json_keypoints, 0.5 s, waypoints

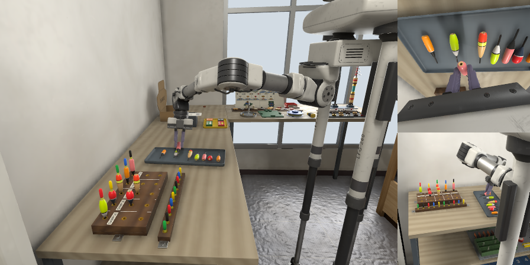R 774 -97 72, 9 27 -96, -99 -3 -10, 17. Base. Camera 657 866 457, 2 -95 -32, -100 -2 -2
{"arm": {"points": [763.3, -129.1, 187.1, 792.3, -96.4, 73.8, 755.4, -97.6, 70.1]}, "base": [0.0, 0.0, 0.000]}

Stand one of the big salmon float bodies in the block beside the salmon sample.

{"arm": {"points": [813.4, 78.0, 215.7, 854.9, 51.1, 105.1, 823.5, 41.1, 100.8]}, "base": [-0.3, 0.1, 0.000]}
